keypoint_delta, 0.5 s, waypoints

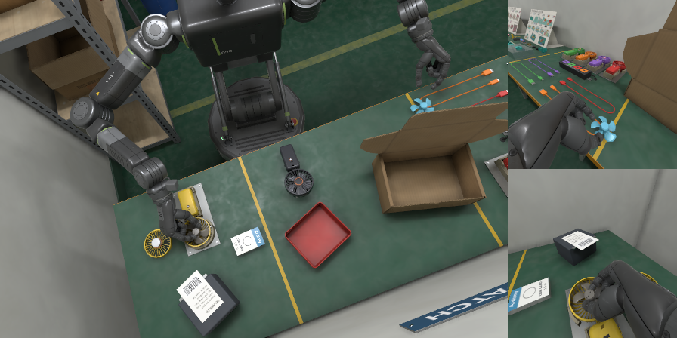R -287 955 137, 60 77 -20, -33 1 -94, 10, tips 16 28 125, 16 62 125, 7 44 66, -9 40 58, -21 40 53. L 439 926 579, -18 74 -65, -96 0 27, 16, tips 15 -25 124, 15 -68 126, 6 -43 75, -10 -41 66, -21 -39 59. Base. Camera 998, -11 94 32, 99 11 0

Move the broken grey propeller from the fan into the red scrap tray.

R499486501497500489503500507t505542480i507466482m500501497r499501499l500501498 L500500500504500499495500502t500499500i500500500m500500500r500500500l500500500 B500500500
